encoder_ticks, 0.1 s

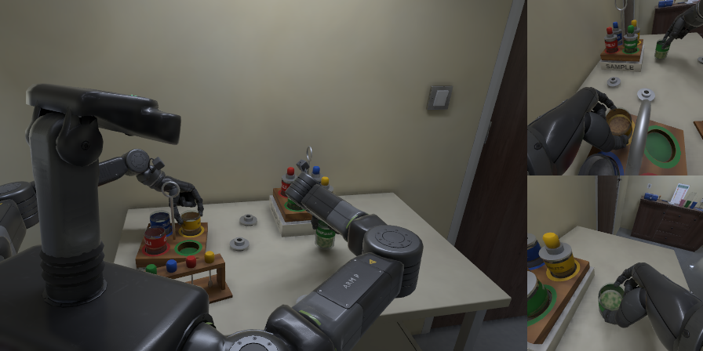R joints 100 29 -93 74 -133 80 -57, 715 -208 87, 42 20 -89, 45 -89 1, 32, tips 15 14 124, 15 78 125, 6 44 65, -10 41 57, -22 41 52. L joints 90 44 -78 71 110 -57 2, 626 181 80, -21 -42 -88, -89 45 0, 36, tips 15 -12 125, 15 -80 126, 6 -45 63, -10 -43 56, -22 -42 51. Torso joints 202. Base. Camera -221 -315 649, 87 28 -41, 32 -95 3
3181,2374,986,2893,538,2954,1405,32,15,14,124,15,78,125,6,44,65,-10,41,57,-22,41,52,3072,2548,1162,2853,3296,1396,2066,36,15,-12,125,15,-80,126,6,-45,63,-10,-43,56,-22,-42,51,202,0,0,2048

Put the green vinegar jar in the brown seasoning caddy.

3196,2356,991,2959,544,2994,1428,17,16,35,120,17,57,121,6,44,64,-10,41,57,-21,41,52,3072,2548,1162,2853,3296,1396,2066,40,15,-8,125,15,-84,126,6,-45,64,-11,-43,56,-22,-42,50,202,0,0,2048
